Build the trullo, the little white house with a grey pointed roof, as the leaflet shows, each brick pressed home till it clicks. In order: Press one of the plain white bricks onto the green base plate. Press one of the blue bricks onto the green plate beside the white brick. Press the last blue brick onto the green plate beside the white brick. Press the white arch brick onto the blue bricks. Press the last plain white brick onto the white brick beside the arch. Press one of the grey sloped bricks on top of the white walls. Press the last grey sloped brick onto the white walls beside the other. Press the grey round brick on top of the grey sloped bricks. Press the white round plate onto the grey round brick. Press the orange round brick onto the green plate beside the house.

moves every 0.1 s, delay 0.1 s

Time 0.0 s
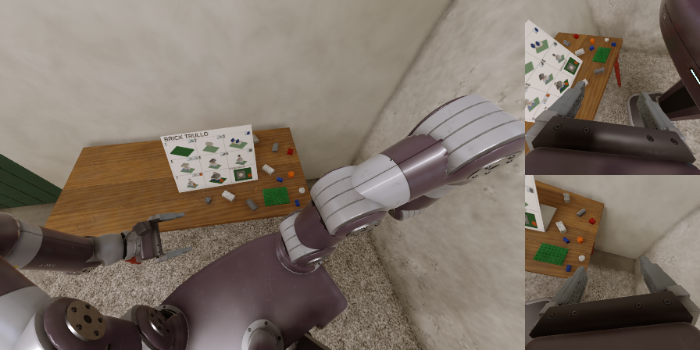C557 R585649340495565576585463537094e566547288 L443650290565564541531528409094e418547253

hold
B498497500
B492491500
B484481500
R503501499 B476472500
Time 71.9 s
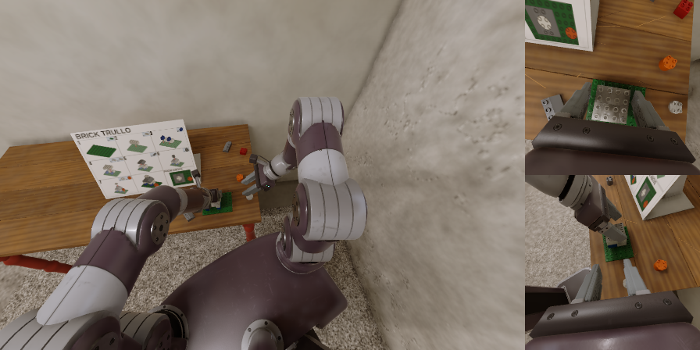C557 R483667338429570491487500599040e526564315 L445684341492585553599501513073e448581271

L458477490
L449485491
L445491491
L444494492500500500500
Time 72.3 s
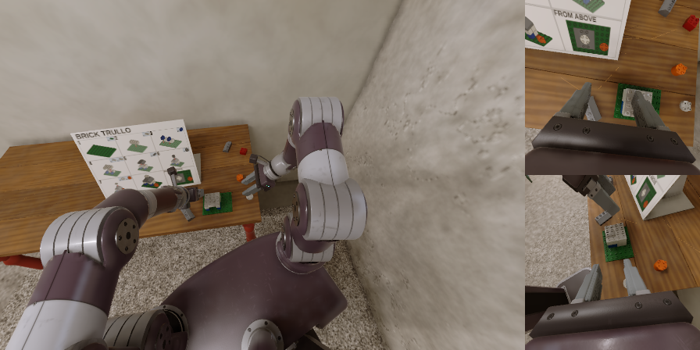C557 R483667338429570491487500599040e526564315 L427675337493585553599500513073e440574263

L444497492e476504495
L444500491e474502501
L444503492e471502505
L444504492e470506505
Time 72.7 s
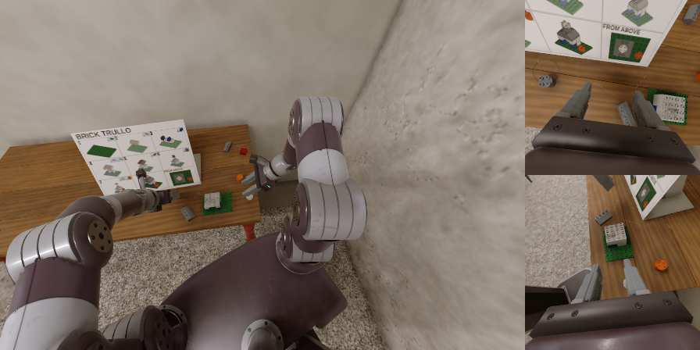C557 R483667338429570491487500599040e526564315 L404675333494585553599500512073e430575260

L446506492e470509503
L449507492
L459506494
L472504496
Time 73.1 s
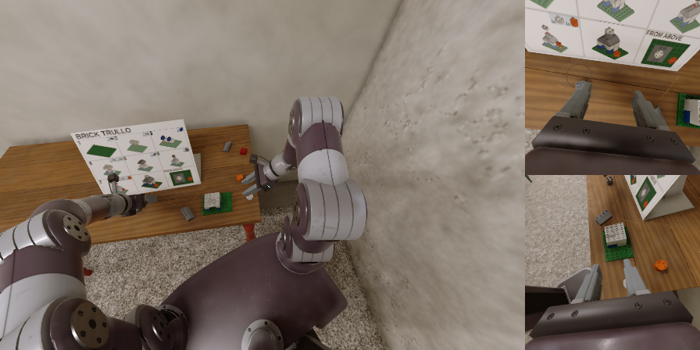C557 R483667338429570491487500599040e526564315 L382677331494585553599500513073e417579262

L486502497
L495501498
hold
hold
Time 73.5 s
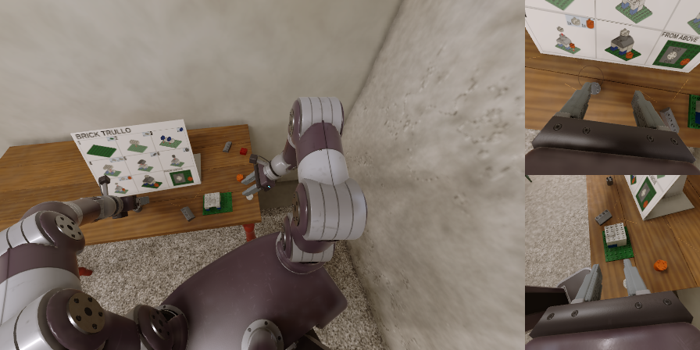C557 R483667338429570491487500599040e526564315 L376678330493585553599500513073e413580263

hold
hold
L501500500
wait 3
R500501499501499500500
R501502497502496499500
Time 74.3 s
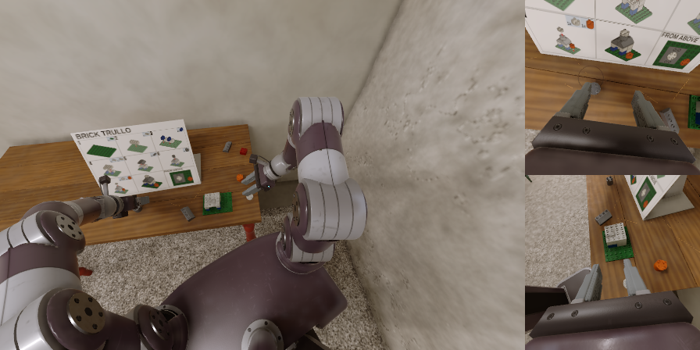C557 R483667338429570491487500599040e526564315 L376678330493585553599500513073e413580263

R503505495505491496500
R506508492509484494500
R509511490513476492500e494497503 Le500501500
R512513490516468490500
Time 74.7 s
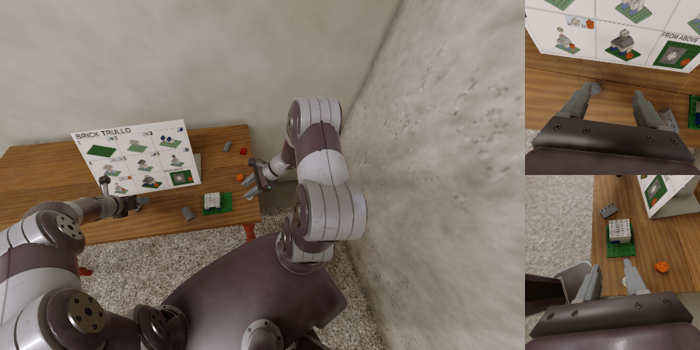C557 R485669336434574487474494596040e525563315 L376678330493585552599500513073e413580263

R516515492519460489500
R519514497523453488500 L501501499500500499500
R520513504526445488500
R519510514528438489500
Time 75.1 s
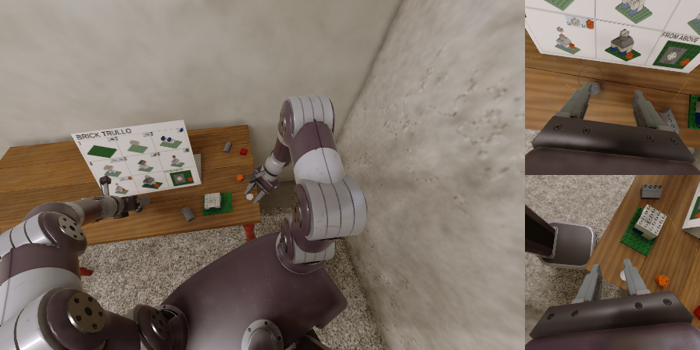C557 R491676333457588478424478561040e521563315 L376678330493585552599500513073e413581263

R515507525529431489500 L500500500
R506502535530425490500
R491496543531418491500
R474489546532413491500
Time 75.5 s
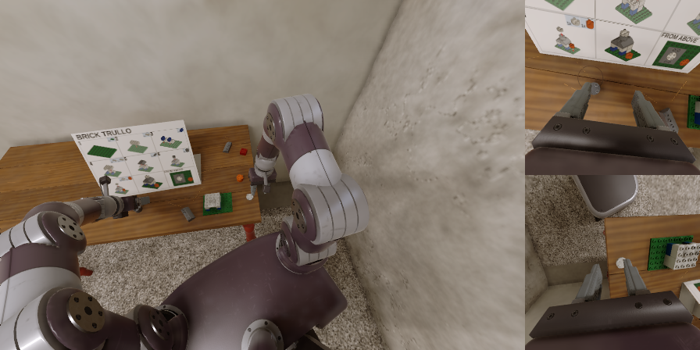C557 R497678343488599493410486459040e515562313 L376678330494585552599499513073e413581263

R455482544533410491500
R436477536533407492500
R422474522533406493500
R419475507533410493500
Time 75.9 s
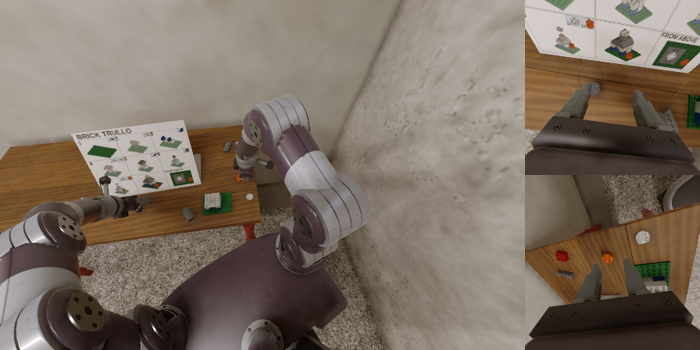C557 R478672362486595528520530407040e507561310 L376678330494585552599499513073e413581263

R423478495532413494500e505529473
R428482484531412495500
R432484478532410496500
R450489471529418497500
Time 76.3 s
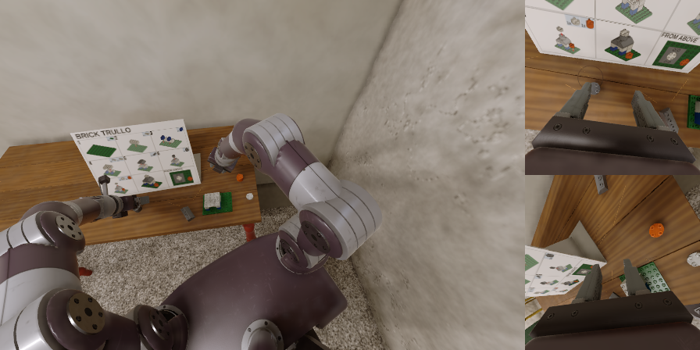C557 R450663362459586532589545493040e507569301 L376676330494585553599499513073e413580262

R470497470521427502500e490498482 Le497494503
R485502470512426508500e445410587
R495504471499422510500
R495524439487408505500
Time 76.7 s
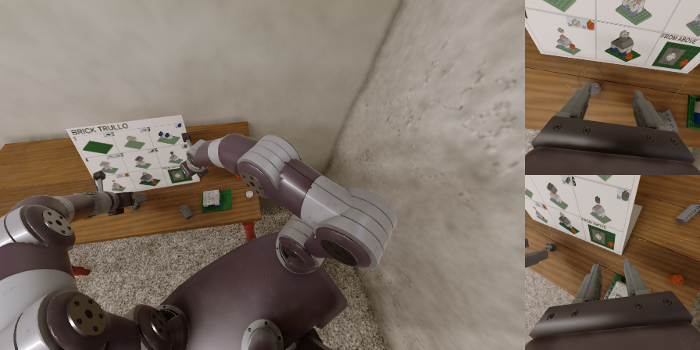C557 R434654357458581541571501570040e502567297 L376673330494585553599499513073e413576264

R504542398481399494500
R524544385482404486500
R539537405489421485500
R536522447497446491500
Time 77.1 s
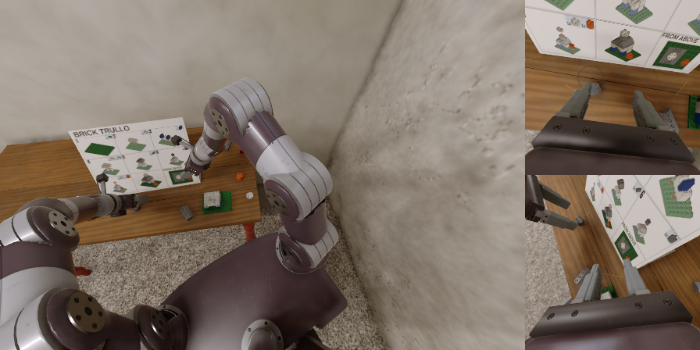C557 R428658345440580498493497600040e491556316 L376675330494585552599499513073e413577263

R518508480502469497500
R509504492503482499500
R506503495502489500500
R504501497500495500500
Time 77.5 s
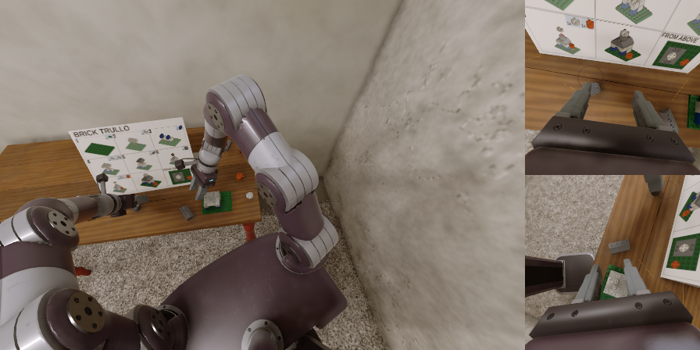C557 R439664330458585467439500579040e489558319 L376675330494585552599499513073e413577263

R502500499
R500500500500500500500
hold
hold
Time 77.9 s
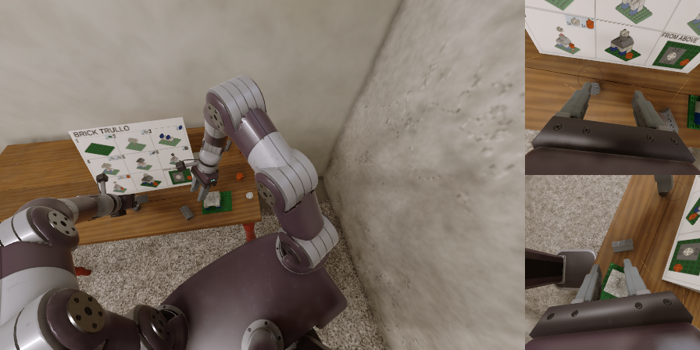C557 R440665329460585466435500576040e489558320 L376675330494585552599499513073e413577263

R494505498500500500540
R485511497500500500540
R476520495500500500540
R471527494500500500513
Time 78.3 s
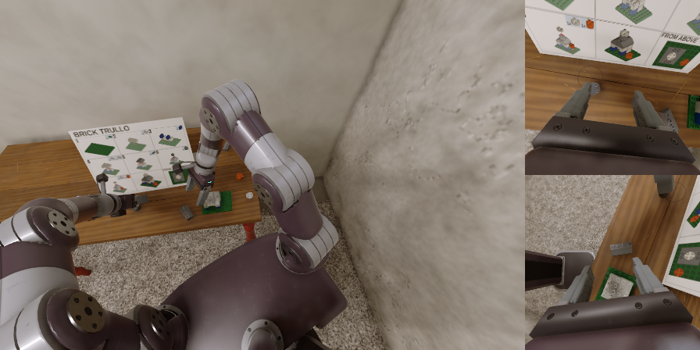C557 R435668328460585465435500576080e486561320 L376675330494585552599499513073e413577263

R470532493
R473533492
R479527491
R487518492
